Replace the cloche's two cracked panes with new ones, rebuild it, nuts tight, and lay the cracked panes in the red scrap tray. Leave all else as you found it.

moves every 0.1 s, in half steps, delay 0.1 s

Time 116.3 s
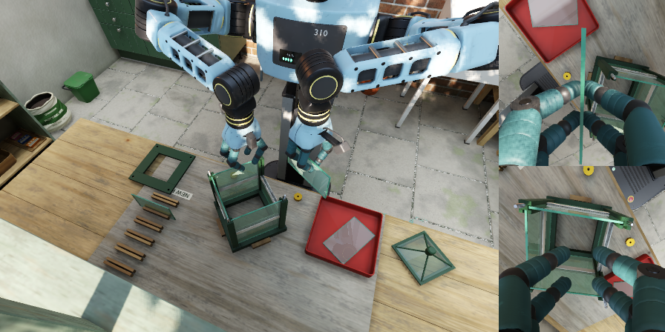C553 R482635359501600499582500557021t519481631i519519631m481519631r481480631e434575423 L519624348504600495413501450000t519506630i519494630m481494631r481506631e591564362

R339510569501452502500 L422528548498522501500
R341510568501452502500e432530609 L448546533498516501500
R342512570501452502500e444528610 L470554520
R345512568501454502500 L487550510
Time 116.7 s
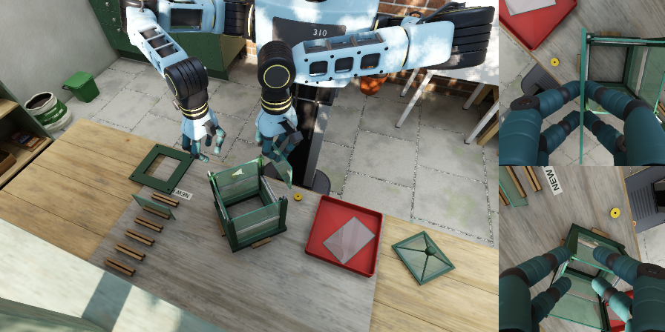C553 R457636368501600499565500576021t519481631i519519631m481519631r481480631e421580440 L506628355503600494408501461000t519506630i519494630m481494631r481506631e580566363

R358510562501456502500 L496536505
R375508555501462502500
R403506543501470502500
R429506533501478502500
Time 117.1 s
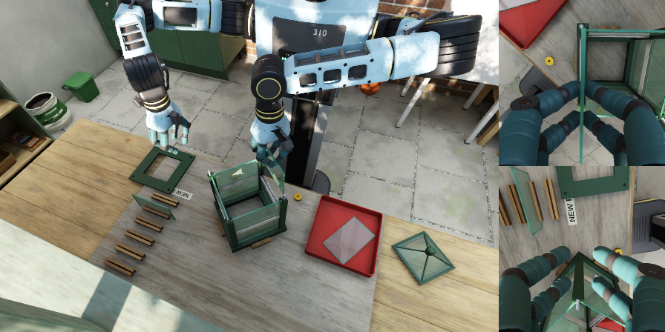C553 R435638377501600499547500588021t519481631i519519631m481519631r481480631e416584453 L504634356503600493407500463000t519506630i519494630m481494631r481506631e579568362

R457504521
hold
hold
hold
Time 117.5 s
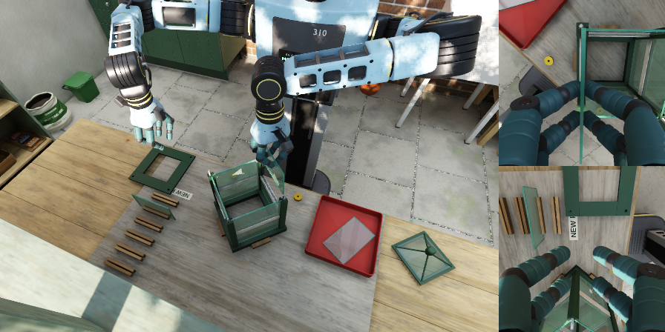C553 R428638380501600500540500592021t519481631i519519631m481519631r481480631e416585456 L504634356503600493407500463000t519506630i519494630m481494631r481506631e579568362

hold
L504498502
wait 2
R505498501
R507496500
hold
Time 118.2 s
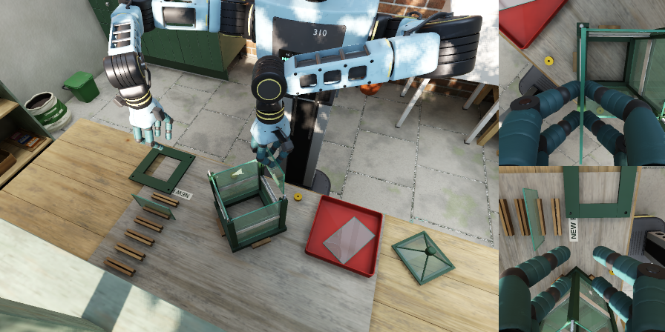C553 R428638380501600500540500592021t519481631i519519631m481519631r481480631e416585456 L505634356503600493407500463000t519506630i519494630m481494631r481506631e579568362

hold
R504498500
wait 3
L503500501
L503504501503500501500
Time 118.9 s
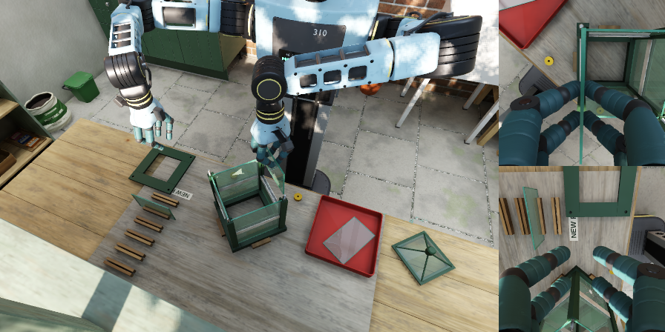C553 R428638379501600500540500592021t519481631i519519631m481519631r481480631e416585455 L505634356503600493407500462000t519506630i519494630m481494631r481506631e579568362

L503508501
L504512502504500502500
L504514502
L504514502
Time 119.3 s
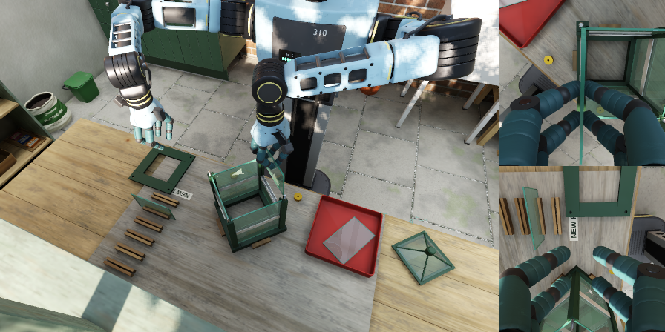C553 R428638379501600500540500592021t519481631i519519631m481519631r481480631e416585455 L505636356502600495407500462000t519506630i519494630m481494631r481506631e580569361

R504498502 L502512503
L502510503
L502510503
L502508503503500501500
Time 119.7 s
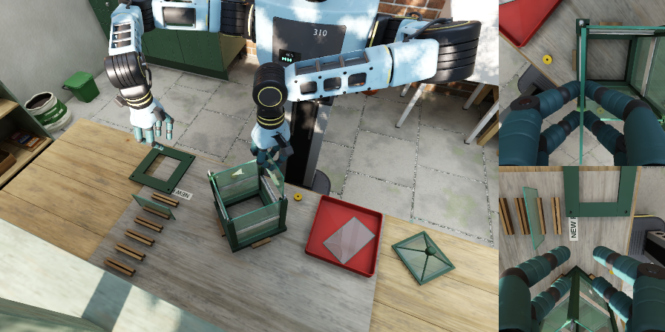C553 R428638379501600500540500592021t519481631i519519631m481519631r481480631e416585455 L504638356502600495407500463000t519506630i519494630m481494631r481506631e579570361

L503506501505500501500
L504504500
L503504498506500503500
L503504498506500503500
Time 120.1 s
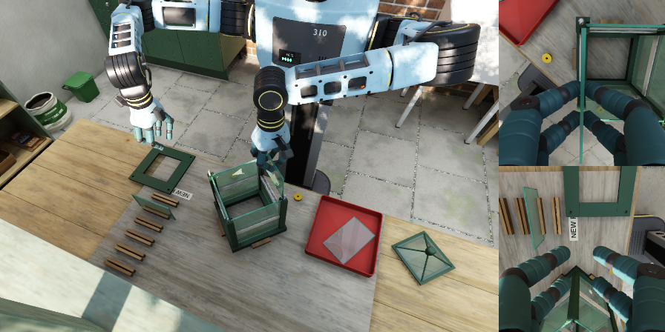C553 R428638379501600500540500592021t519481631i519519631m481519631r481480631e416585455 L504639356501600498407500462000t519506630i519494630m481494631r481506631e580571360

L503504498508500502500
L505506497506500503500
L506508499
L504510500504500502500
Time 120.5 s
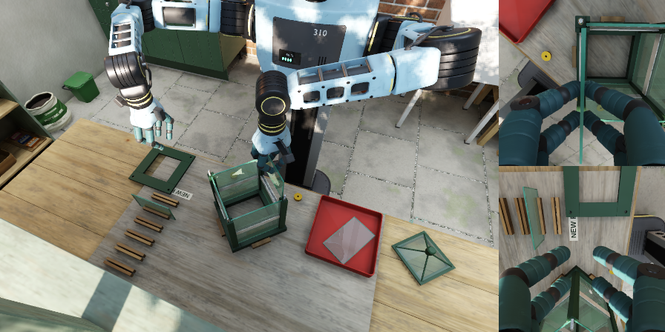C553 R428638379501600500540500592021t519481631i519519631m481519631r481480631e416585456 L505640355500600501407500462000t519506630i519494630m481494631r481506631e581573360

L504510500
hold
hold
hold
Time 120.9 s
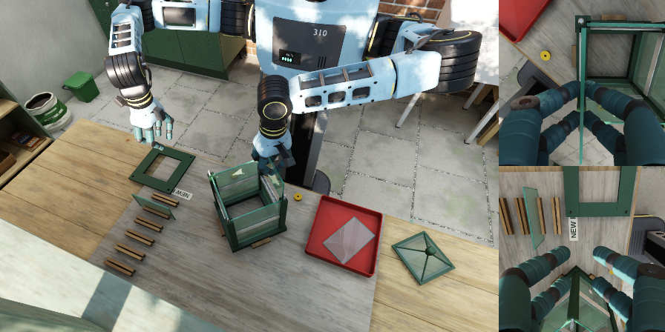C553 R428638379501600500540500592021t519481631i519519631m481519631r481480631e416585456 L505641355499600502407500462000t519506630i519494630m481494631r481506631e581574359

hold
L504516502
L504536502
L504560502t501480489i499533475m499535474r499463470
L503576501e484530493
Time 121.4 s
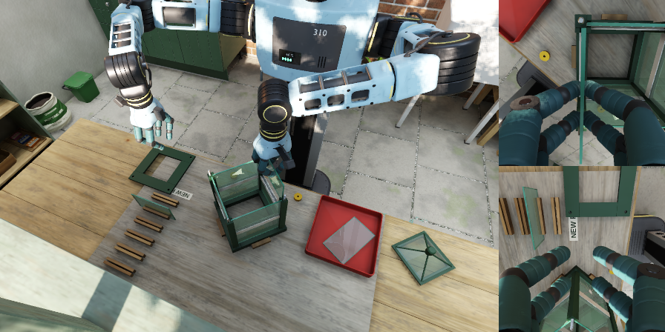C553 R428638379501600500540500592021t519481631i519519631m481519631r481480631e416585455 L505646355499600502407500462000t519506630i519494630m481494631r481506631e581575359

L501572502e485526495
L503562501
L504546502
L504534502
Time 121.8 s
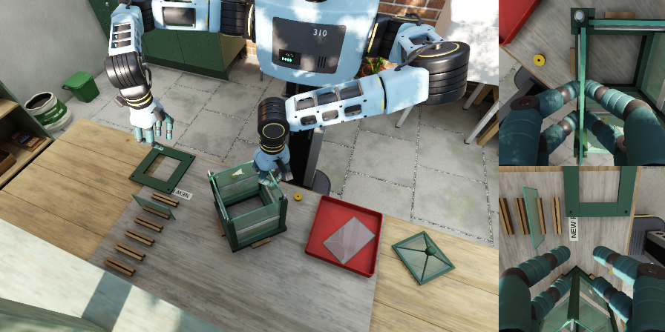C553 R428638379501600500540500592021t519481631i519519631m481519631r481480631e416585455 L505656355499600502407500462000t519506630i519494630m481494631r481506631e579579358

L504522502
hold
hold
hold
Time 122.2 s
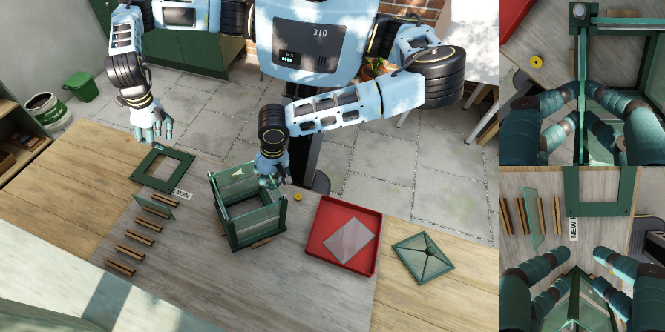C553 R428638379501600500540500592021t519481631i519519631m481519631r481480631e416585455 L505659355499600502407500463000t519506630i519494630m481494631r481506631e579580357

hold
Lt500489495i499519489m499520489r499479487
Lt499500500i500499500m500499500r500500501
Lt500502500i500498500m500498500r500502500
Lt500504500i500496500m500496500r500504500
Lt500511500i500490500m500490500r500512499
Lt500513500i500488500m500488499r500514499
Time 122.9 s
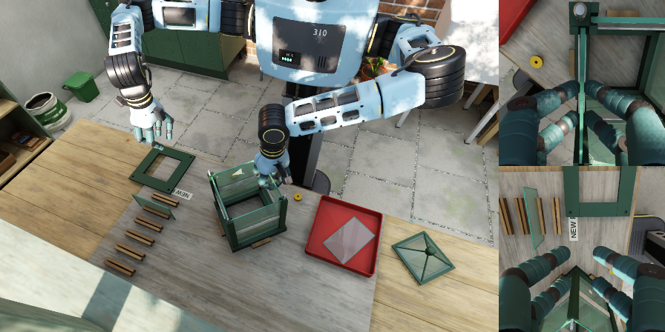C553 R428638379501600500540500592021t519481631i519519631m481519631r481480631e416585455 L505659355499600502407500463006t519511630i519489630m481489631r481511631e579580357

Lt500508501i500492501m500491500r500510500
Lm500496500r500504500
hold
Lr500499500
L503490501
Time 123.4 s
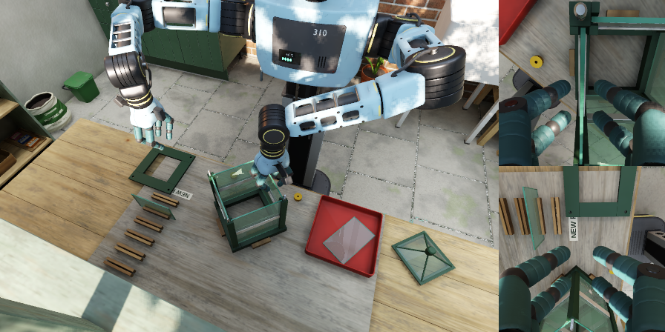C553 R428638379501600500540500592021t519481631i519519631m481519631r481480631e416585455 L505659355499600502407500462022t519519631i519481631m481480631r481520631e579580357

L503472501
L503444501
L503414501
L499394503500494500500
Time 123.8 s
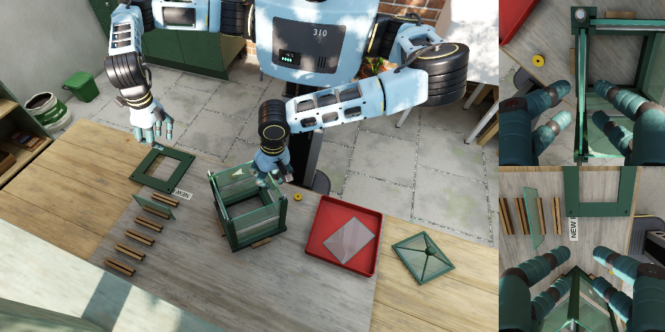C553 R428638379501600500540500592021t519481631i519519631m481519631r481480631e416585455 L505653355499600502407500462022t519519631i519481631m481481631r481519631e580578358

L494382506500482500500
L484394512499462498500
L471420517499440498500
L459450522499420498500
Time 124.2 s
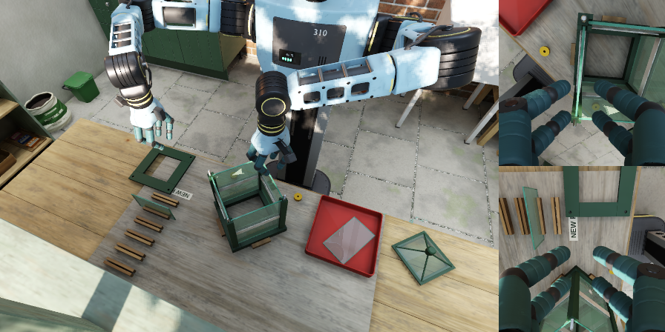C553 R428638379501600500540500592021t519481631i519519631m481519631r481480631e416585455 L503636356499600502414500449022t519519631i519481631m481481631r481519631e579571361

L452472526500406500500
L448486526500400500500e444478531
L446492527498398501500
L449494528497396499500
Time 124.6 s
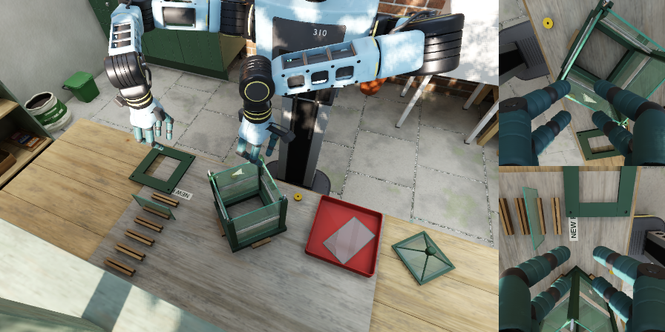C553 R428638379501600500540500592021t519481631i519519631m481519631r481480631e416585455 L495633360499600501449500414022t519519631i519481631m481481631r481519631e571567365

L447494529497396499500
L449498528499396498500
L448502526500398500500
L455522522500408500500
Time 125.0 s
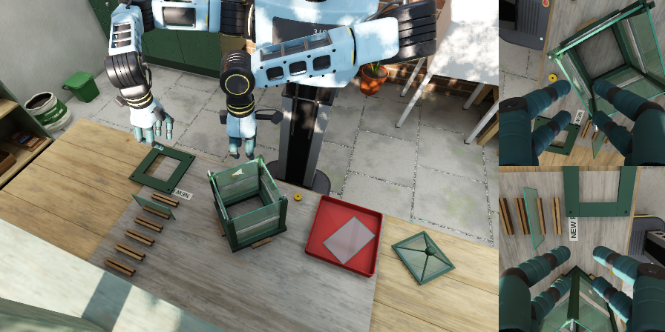C553 R428638379501600500540500592021t519481631i519519631m481519631r481480631e416585455 L486633363500600500501500400022t519519631i519481631m481481631r481519631e562565370

L464550519500426500500
L476580514500448500500
L487600510498468501500
L496604505
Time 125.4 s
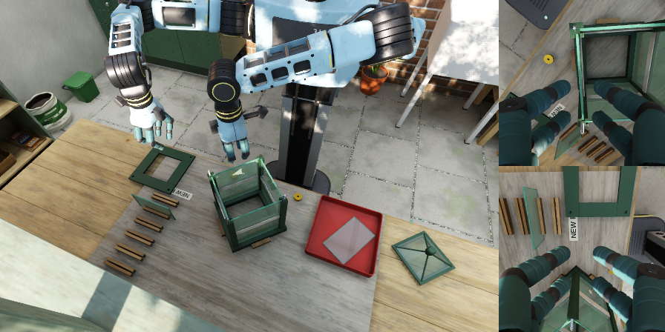C553 R428638379501600500540500592021t519481631i519519631m481519631r481480631e416585455 L481642365501600500534500406022t519519631i519481631m481481631r481519631e555569372

L502598503
L504582502
L504560502501500502500
L504538502
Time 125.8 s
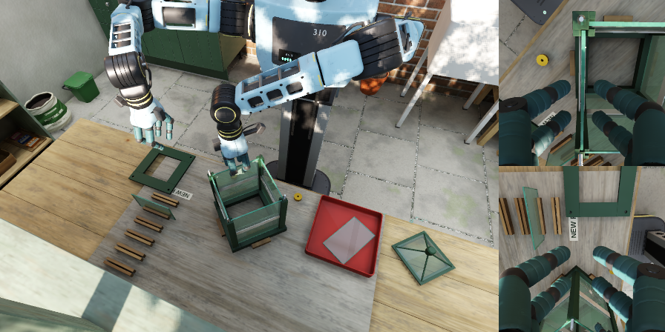C553 R428638379501600500540500592021t519481631i519519631m481519631r481480631e416585455 L481656366501600499537499407022t519519631i519481631m481481631r481519631e553575371

hold
hold
hold
hold
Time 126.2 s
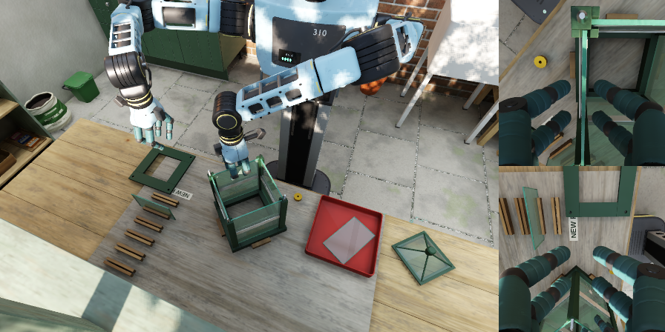C553 R428638379501600500540500592021t519481631i519519631m481519631r481480631e416585455 L481659366500600500537500407022t519519631i519481631m481481631r481519631e553576371

hold
Lt500494500i500506500m500505500r500495500
hold
Lm500505500r500495500
Lt499494500i500506500m500505500r500495500
Lt499494500i500506500m500505500r500495500
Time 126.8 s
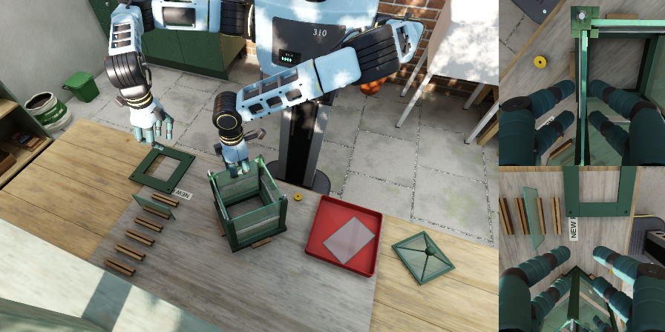C553 R428638379501600500540500592021t519481631i519519631m481519631r481480631e416585455 L481659366500600500537500407011t519514631i519486631m481485631r481514631e553576371

Lt500494500m500505500r500495500
Lt500494500i500506500m500505500r500495500
Lt500499500i500505500m500505500r500495500
Lt500500499i500501500m500505500r500495500
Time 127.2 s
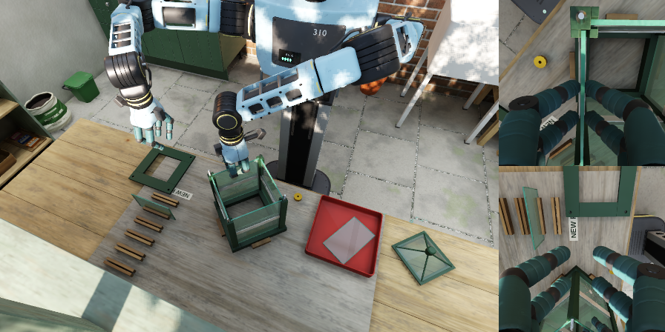C553 R428638379501600500540500592021t519481631i519519631m481519631r481480631e416585455 L481659366500600500537500407000t519508632i519492632m481491631r481509631e553576371

Lt500493497i500508496m500506497r500494497
Lt500483492i500522488m500519489r500480489
Lt500475486i500533477m500530479r500468478
Lt500473484i500536473m500534475r500465474
Lt500474484
Lr500467475
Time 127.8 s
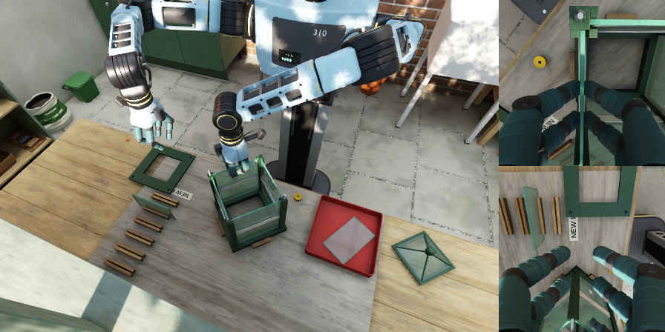C553 R428638379501600500540500592021t519481631i519519631m481519631r481480631e416585455 L481659366500600500537500407000t518506631i519494631m481494630r481506630e553576371

Lt500475484
hold
L502496503
L502486503
L502470503
L502444503
L504418502
R512498500500496500500 L502398503
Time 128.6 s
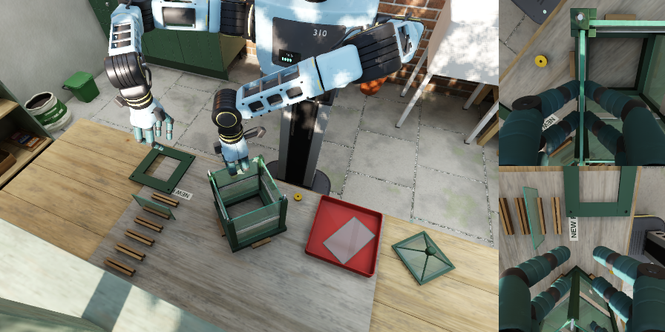C553 R428638379501600500540500592021t519481631i519519631m481519631r481480631e416585455 L481654366500600500537500407000t518506631i519494631m481494630r481506630e554573371

R528496497500490500500 L504386502
R557492490500478500500 L504382502
R587488482500466500500 L506382499
R617486473500456500500e516476444 L520390491500504500500
